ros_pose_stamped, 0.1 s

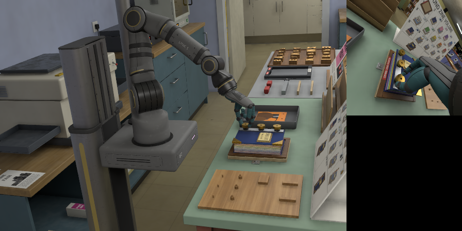R 397 -5 76, 0 1 -100, 91 -41 0, 10, tips 13 24 104, 12 55 106, 6 38 53. Base. Camera 635 -1274 588, -34 88 -34, 94 32 -10
pose: {position: {x: 0.3974, y: -0.0052, z: 0.0756}, orientation: {x: -0.841, y: -0.541, z: -0.004, w: 0.003}}
gripper: {position: 0.0099}
thumb: {thumb_x: 0.0130, thumb_y: 0.0238, thumb_z: 0.1038}
index: {index_x: 0.0125, index_y: 0.0548, index_z: 0.1056}
middle: {middle_x: 0.0056, middle_y: 0.0379, middle_z: 0.0525}
base: {forward: 0.0000, left: 0.0000, turn_left: 0.000}

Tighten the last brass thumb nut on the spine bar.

pose: {position: {x: 0.3971, y: -0.0058, z: 0.0743}, orientation: {x: -0.965, y: -0.263, z: -0.002, w: 0.002}}
gripper: {position: 0.0000}
thumb: {thumb_x: 0.0147, thumb_y: 0.0354, thumb_z: 0.1010}
index: {index_x: 0.0150, index_y: 0.0406, index_z: 0.1013}
middle: {middle_x: 0.0056, middle_y: 0.0374, middle_z: 0.0532}
base: {forward: 0.0001, left: 0.0001, turn_left: 0.000}
